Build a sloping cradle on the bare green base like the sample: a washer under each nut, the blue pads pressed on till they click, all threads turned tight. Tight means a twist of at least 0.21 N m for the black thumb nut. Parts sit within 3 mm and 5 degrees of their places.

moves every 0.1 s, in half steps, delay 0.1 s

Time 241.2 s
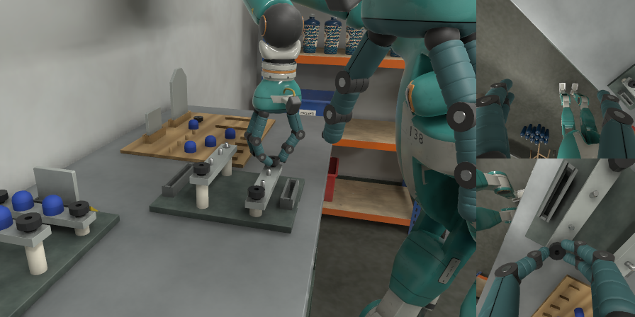C521 R518562426500600500403500477018t500482645i512516646m488519646e508475495 L531520323500600500458500591126t500575645i512426647m488426647e603459307

R497500499501616502500e500494496
R497500499500616500500
R497500499500602500500e502492495
R498498501500578500500
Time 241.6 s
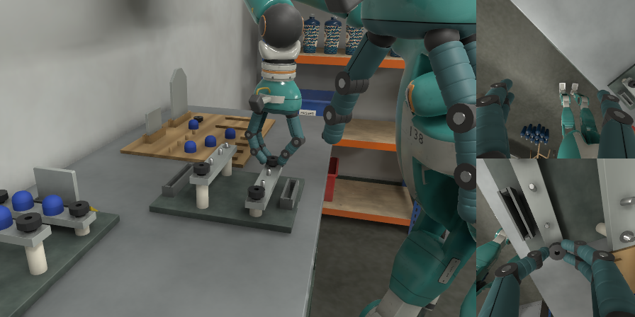C521 R518562426500600500420500560018t500483645i512516646m488519646e508474494 L531520323500600500458500591126t500575645i512426647m488426647e603459306

R500500500500548500500
R500500500500522500500
hold
hold
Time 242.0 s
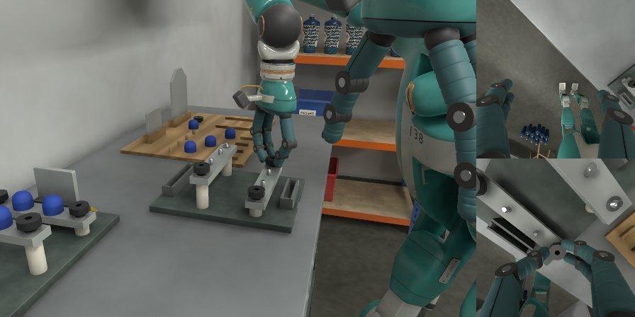C521 R518562426500600500450500587018t500483645i512516646m488519646e508473494 L531520323500600500458500591126t500575645i512426647m488426647e603459307

R500498500500494500500t500516494i500489496m500488496
R500498500500486500500t500505498i500496499m500496499
R501500502500472500500t500499500i500501500m500501500
R501500502500458500500t500498500i500502500m500502500
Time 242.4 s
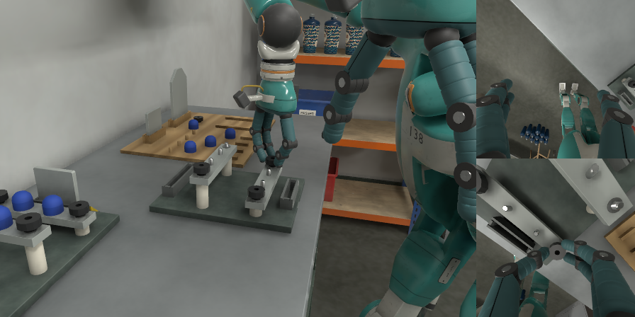C521 R518562426500600500446500584019t500482645i512517646m488519646e508473494 L531520323500600500458500591126t500575645i512426647m488426647e603459307

R500500500500436500500t500497500i500503500m500504500e500500500
R500500500500416500500t500497500i500503500m500504500
R501500502500402500500t500497500m500503500
R502500504500396500500i500503500m500501500e501502502
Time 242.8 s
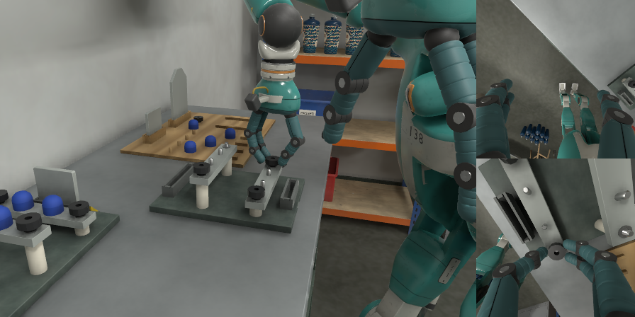C521 R518562426499600500414500550025t500479645i512520647m488522646e508474494 L531520323500600500458500591126t500575645i512426647m488426647e603459307

R501500502500392500500t500498500
R500500500502390499500
R498500501502392499500i500501500
R499500503499392498500t500499500e502500504
